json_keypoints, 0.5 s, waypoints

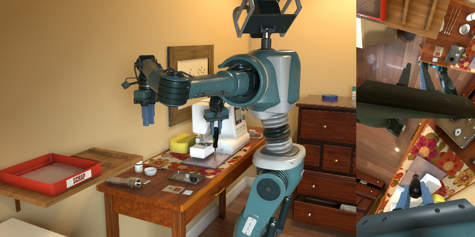R 311 -179 946, 12 -24 -96, 71 70 -8, 25. L 358 328 1095, 1 -1 -100, 1 -100 1, 24. Base. Camera -365 1397 1382, 48 -85 -21, -87 -49 -2
{"right": {"points": [296.7, -150.1, 1062.0, 295.3, -194.6, 948.3, 327.5, -162.9, 944.5]}, "left": {"points": [357.5, 328.6, 1215.3, 358.4, 305.9, 1095.4, 358.1, 350.1, 1095.1]}, "base": [0.0, 0.0, 0.000]}

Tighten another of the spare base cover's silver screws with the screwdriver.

{"right": {"points": [298.1, -151.3, 1063.7, 302.6, -184.2, 948.0, 320.5, -174.7, 947.8]}, "left": {"points": [358.0, 328.0, 1215.8, 358.8, 305.1, 1095.9, 358.5, 349.9, 1095.7]}, "base": [0.2, 0.1, 0.000]}
